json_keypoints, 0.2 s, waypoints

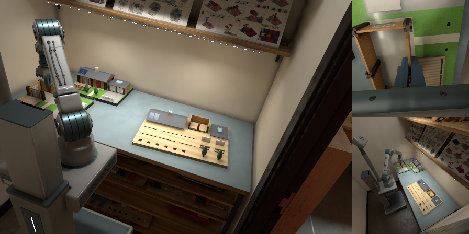R 427 449 135, 0 5 -100, -100 -1 -1, 3. Base. Camera -572 -520 854, 82 17 -55, 29 -94 15
{"arm": {"points": [426.5, 443.0, 254.9, 438.5, 449.2, 135.1, 415.5, 448.9, 135.0]}, "base": [0.0, 0.0, 0.000]}

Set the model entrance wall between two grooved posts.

{"arm": {"points": [427.0, 444.4, 252.7, 437.1, 449.5, 132.9, 417.1, 449.2, 132.8]}, "base": [-0.1, 0.0, 0.000]}
